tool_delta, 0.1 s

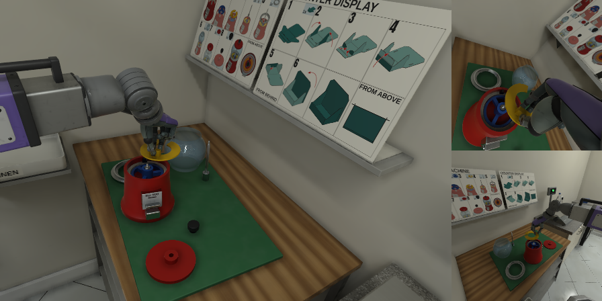R -142 413 665, 0 100 0, 22 0 97, 7, tips 13 38 122, 23 60 122, 5 60 122, -8 29 65, -17 31 57. Base. Camera 646, 6 51 86, 99 -12 0

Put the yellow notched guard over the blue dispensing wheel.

R500500500500500500493t501518493i499490497m500488494r500500498l501500501 B474474535
